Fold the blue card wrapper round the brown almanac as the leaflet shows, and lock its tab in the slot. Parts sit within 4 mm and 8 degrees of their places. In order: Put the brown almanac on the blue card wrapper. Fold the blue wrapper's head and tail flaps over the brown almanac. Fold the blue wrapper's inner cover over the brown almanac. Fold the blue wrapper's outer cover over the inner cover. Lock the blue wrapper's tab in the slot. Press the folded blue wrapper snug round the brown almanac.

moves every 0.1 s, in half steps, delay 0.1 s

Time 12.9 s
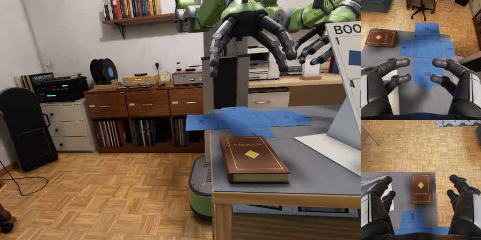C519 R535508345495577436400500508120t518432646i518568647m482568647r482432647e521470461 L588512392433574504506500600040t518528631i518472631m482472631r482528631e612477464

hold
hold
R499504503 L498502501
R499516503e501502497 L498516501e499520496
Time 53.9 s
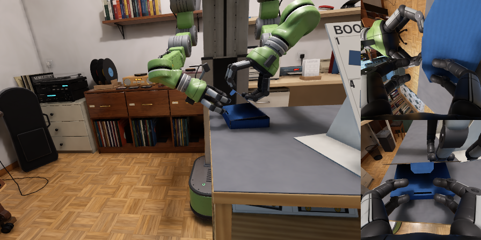C519 R535547407583556496495500400042t518471631i518529631m482532631r482470631e502493483 L543534394436577503577564497040t518528631i518472630m482472631r482528631e600499466

R478532525500498532500t500501500i500499500m500497500r500501500 L488514503t500500499
R492532520500498532500t500499500 L494510502
R500526514500500529500 L498504501
R503514508501500519500t500499500
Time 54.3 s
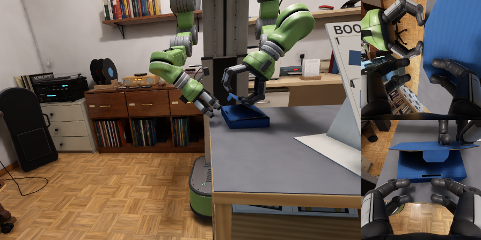C519 R531553412568573497496500400039t518473630i518527630m482528631r482472631e504494489 L541536394436577503577564497040t518528630i518472630m482472631r482528631e599500466

hold
R501500502
Lr500501500
hold
hold
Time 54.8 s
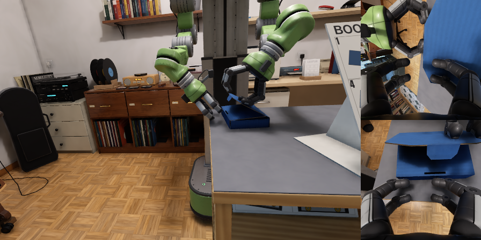C519 R531555412564577498496500400039t518472630i518528630m482528631r482472631e505494489 L541536394436577503577564497040t518528630i518472630m482472631r482528630e599500466

hold
L501498504
hold
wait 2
R502500499 L495508503
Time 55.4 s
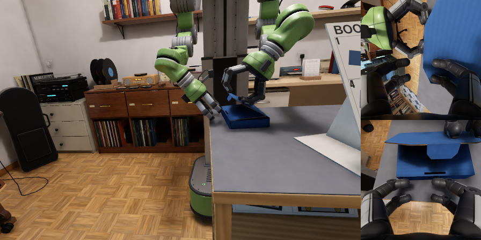C519 R531555412564577498496500400039t518472630i518528630m482528631r482472631e505494489 L541536394436577503577564497040t518528630i518472630m482472631r482528630e600500467

R503500498 L491518504
R504498499 L491520504
R506496501 L492516503
R508496502 L494512502
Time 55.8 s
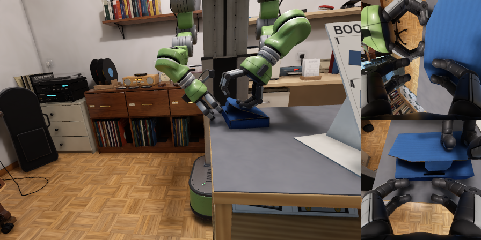C519 R532555412564577498496500400039t518472630i518528630m482528631r482472631e505494488 L539540395436577503577564497040t518528630i518472630m482472631r482528630e599501467

R508496502 L496508501t500500501
R508498502 L497504502
R507500503
R504500502 L499502503
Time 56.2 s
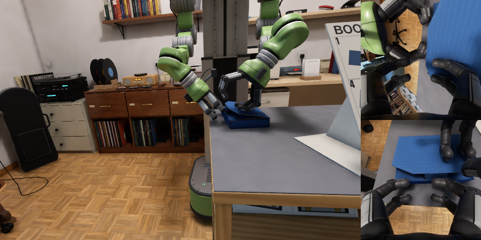C519 R534555412564577498496500400039t518472630i518528630m482528631r482472631e505494489 L538542395436577503577564497040t518528631i518472630m482472631r482528630e599502467

hold
hold
L500500500t500501500
hold
hold
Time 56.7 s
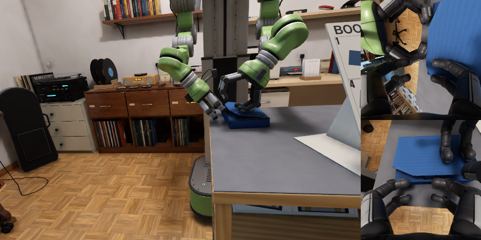C519 R534555412564577498496500400039t518472630i518528630m482528631r482472631e506494489 L538542395436577503577564497040t518528631i518472630m482472631r482528630e599502467

hold
hold
R501498502
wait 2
Lt500500499
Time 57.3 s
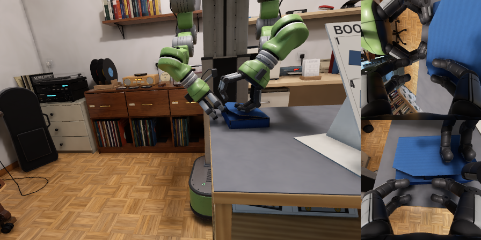C519 R534554412564577498496500400039t518472630i518528630m482528631r482472631e506494489 L538542395436577503577564497040t518528631i518472630m482472631r482528630e599502467

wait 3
L499500503
hold
Lt500500501
L499502503
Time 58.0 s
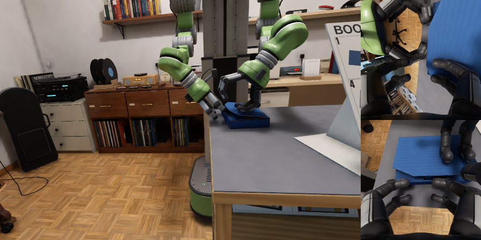C519 R534554412564577498496500400039t518472630i518528630m482528631r482472631e506494489 L538542395436577503577564497040t518528630i518472630m482472631r482528630e599502467

hold
L498502501
L498502501
R498500501 L498504501
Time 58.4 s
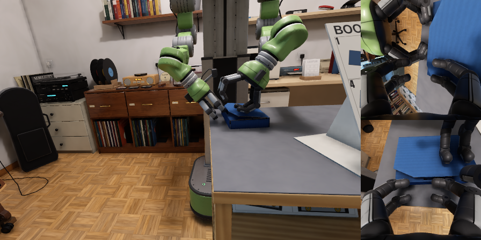C519 R534554412564577498496500400039t518472630i518528630m482528631r482472631e506494489 L538543395436577503577564497040t518528631i518472630m482472631r482528630e599502467

R494500502
R489498502 L499502503
R488498503 L499502503
R489498502
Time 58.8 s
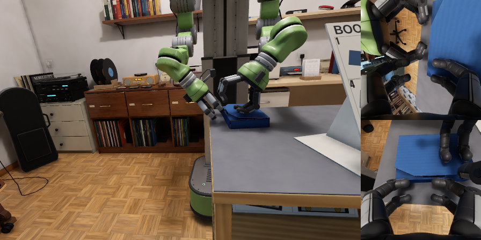C519 R532555412564577498496500400039t518472630i518528630m482528631r482472631e505494489 L537544395436577503577564497040t518528631i518472630m482472631r482528630e599502467

R494498502
hold
hold
L500502500
L498506501
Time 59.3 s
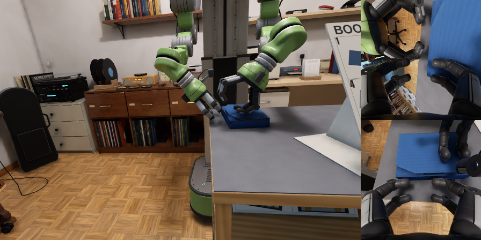C519 R531554412564577498496500400039t518472630i518528630m482528631r482472631e505493488 L537544395436577503577564497040t518528631i518472630m482472631r482528630e599502467

L498510501
L499514503
L498514504
L498512504
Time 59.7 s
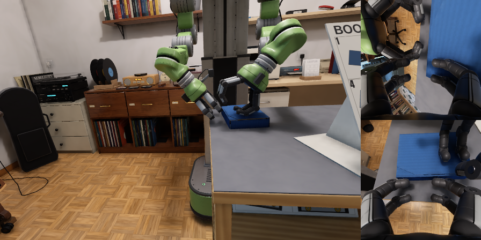C519 R531554412564577498496500400039t518472630i518528630m482528631r482472631e505493488 L537545395436577503577564497038t518526630i518472630m482472631r482528630e599503467

Lt500502501
Lt500503501
L498502504
L499492503t500504501
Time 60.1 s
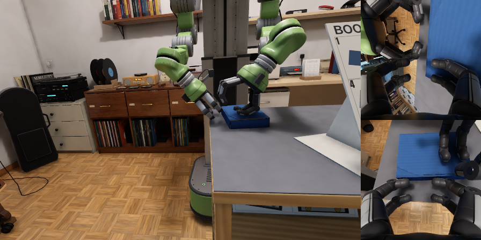C519 R531554412564577498496500400039t518472630i518528630m482528631r482472631e505494488 L537545395437578503578563497038t518526630i518472630m482472631r482528630e598502466

L499480503t500504501
L501472502t500502501
L502478503t500499500
hold
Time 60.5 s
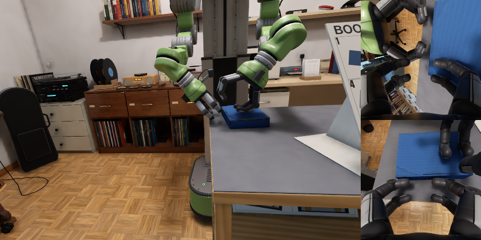C519 R531554412564577498496500400039t518472630i518528630m482528631r482472631e505493488 L537541395436577503577564497042t518530631i518472630m482472631r482528630e599502467

hold
R500500500 Lt500499500
R498496501497498499500 L503496501
R496478505493492500500 L524480503
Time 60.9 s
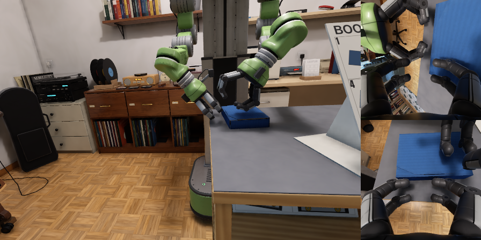C519 R531554412564577498496500400039t518472630i518528630m482528631r482472631e505493489 L537541395436577503577564497040t518528631i518472630m482472631r482528630e599501467

R492458510486484500500 L549464505e513496505
R490450514481478501500 L575462507e520496508
R492452517479476502500 L589464507
R492456520479474502500e500498514 L595470508
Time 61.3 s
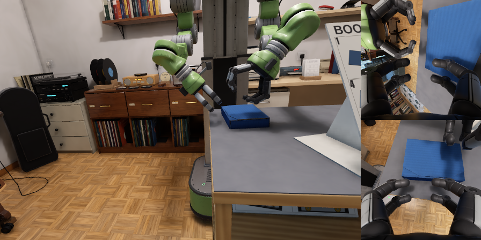C519 R529546414564577497509488401039t518472630i518528630m482528631r482472631e505491492 L550534395436577502576564497040t518528631i518472630m482472631r482528630e603500469

R493460522480474499500e501508516 L597476507
R494466523480474499500e501506516 L592480507e512490499
R494470523481474501500e501502516 L581484508e517488500
R496472522481476501500e501502504 L548492506e512488499
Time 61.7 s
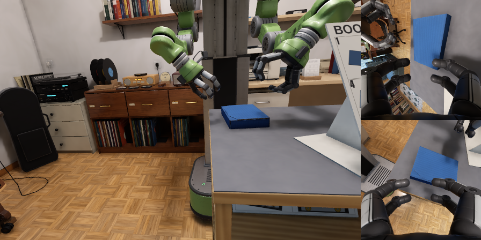C519 R528538419564577497528473408039t518472630i518528630m482528631r482472631e505492496 L570529396436576502576564497040t518528631i518472630m482472631r482528630e607497470

R498478518480476499500
R497486514480476499500
R497490509483476500500
R499494506488484501500
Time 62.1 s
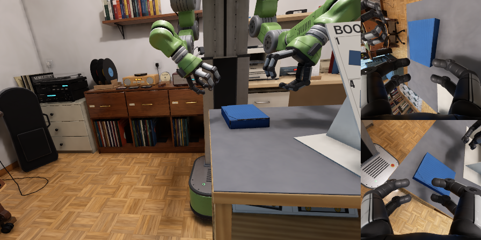C519 R527533422564577497544460419039t518472630i518528630m482528631r482472631e506492498 L574528396436577503576564497040t518528631i518472630m482472631r482528630e608496470

hold
hold
hold
R505500497499508503500 L499498503505488494500
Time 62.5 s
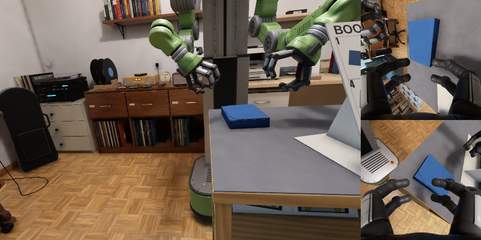C519 R527533422564577497547458423039t518472630i518528630m482528631r482472631e506492498 L574528396436577503577564497040t518528631i518472630m482472631r482528630e608496470

R512500492498514508500 L498500501513476487500
R514500493498516511500 L494500499515472483500
R515500494498516511500 L493502497516472481500
R515500497498516511500 L492502498518474483500
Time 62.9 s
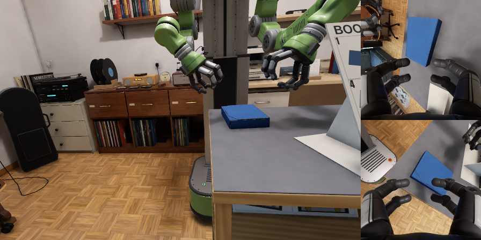C519 R530533420558581490542460418039t518472630i518528630m482528631r482472631e507494501 L573529396445584500582554519040t518528631i518472630m482472631r482528630e606495471

R516502499498518511500 L491504497516472484500
R517504500497518509500 L489506495515472483500
R518504502497516509500 L487506495515474483500
R518504502498516511500 L485508493515474483500
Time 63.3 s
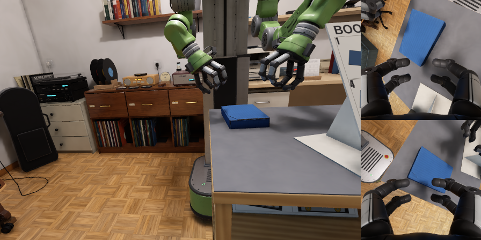C519 R533534419549585482534462414039t518472630i518528630m482528631r482472631e509495506 L571530394457590500582539541040t518528631i518472630m482472631r482528630e604493469

R517504503498516511500 L485510493515472483500
R518506505498516511500 L484510491515472483500
R518508505497516509500 L484512491516472484500
R517510508498516508500 L484512491516472484500
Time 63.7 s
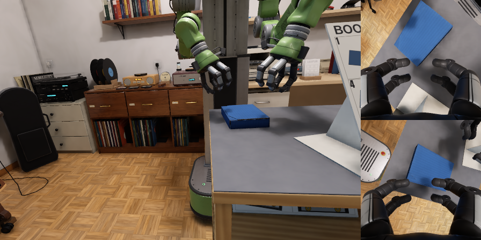C519 R537536419539589475526463411039t518472630i518528630m482528631r482472631e510496510 L568533392468595504575523562040t518528631i518472630m482472631r482528630e601490464

R517508508500516510500 L483514492515472483500
R517510508498516511500 L483514490515474483500
R517510508497516509500 L483514490515474483500
R516512506497516509500 L484516491515472483500
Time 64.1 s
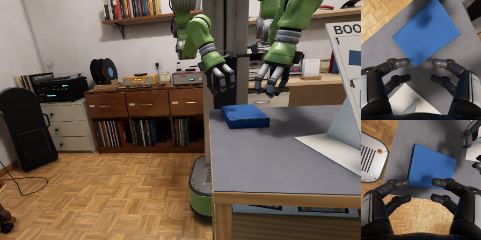C519 R540538420529591470518464408039t518472630i518528630m482528631r482472631e509497513 L564537390480597510562505578040t518528631i518472630m482472631r482528630e597486457

R515514507498516511500 L483518492513472484500
R516514509498516511500 L483518492513474484500
R515514507498516511500 L485518493516474484500
R512514507498516511500 L487518492516472484500
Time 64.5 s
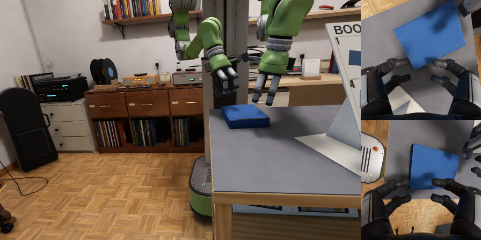C519 R543542421517592466509464407039t518472630i518528630m482528631r482472631e509498515 L561541388490598519544487589040t518528631i518472630m482472631r482528630e592482450

R512516507498516511500 L487520492515472483500
R512518507497516509500 L487520495513474484500
R511518505498516508500 L489520495513474484500e480492460
R508520504500514510500e505500489 L491520497514472485500e480498460
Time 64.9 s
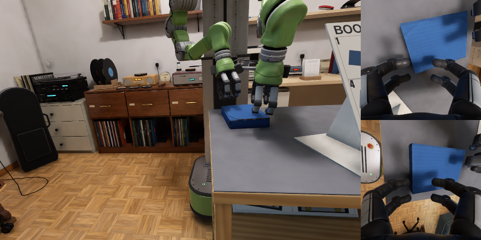C519 R545546422505593463500463407039t518472630i518528630m482528631r482472631e509499514 L559546387498596529522472593040t518528631i518472630m482472631r482528630e587479441

R507520503500514510500e505498489 L492522498514474485500
R506520501 L494526499511480488500
R504520499498502501500 L495530503506486491500
R501514494 L497520509
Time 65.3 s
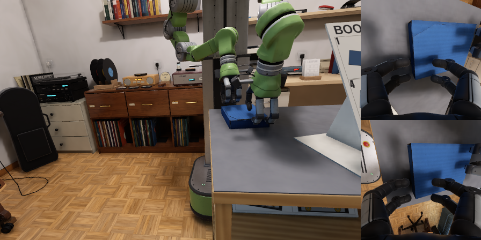C519 R546551421498593463496463407039t518472630i518528630m482528631r482472631e510499512 L557552387502593538504462593040t518528631i518472630m482472631r482528630e583478434

R500508490 L501510516
R500502490 L501502516
R500500493 L501500512
L500500507
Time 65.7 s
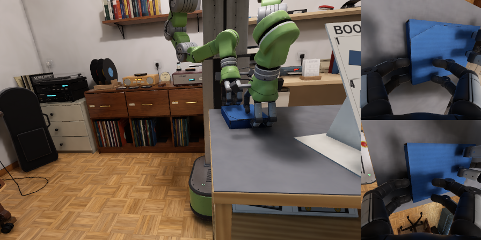C519 R546552419498593463496462407039t518472630i518528630m482528631r482472631e511500511 L557554389502593537504463593041t518528631i518472630m482471631r482528630e584479436

L500500507
R500498500 Lm500501499
Li500501500
Le501518497
